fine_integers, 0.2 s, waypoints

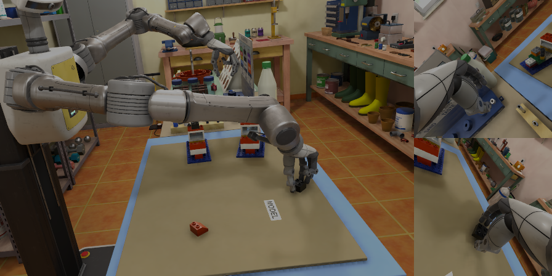R 818 -347 29, 0 0 -100, 74 67 0, 47, tips 13 19 134, 26 83 135, 6 82 135, -11 43 71. L 684 272 228, 0 0 -100, -98 21 0, 44, tips 14 -21 134, 26 -81 135, 7 -81 135, -11 -44 71. Base. Camera 575 -1170 520, 0 93 -37, 99 -4 -9
81811,-34726,2857,12747,28699,58,4705,1340,1905,13404,2587,8258,13524,647,8200,13538,-1066,4331,7145,68371,27162,22824,19760,-24419,4,4406,1368,-2061,13380,2560,-8086,13514,680,-8089,13477,-1064,-4380,7124,0,0,0

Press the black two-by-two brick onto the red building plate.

81885,-34735,2775,12565,28833,50,2516,1570,3142,13407,2587,7028,13525,645,6984,13541,-1065,4331,7173,68361,27189,22825,19786,-24420,-28,4388,1373,-2014,13387,2585,-8146,13518,677,-8084,13481,-1067,-4410,7050,1,4,1
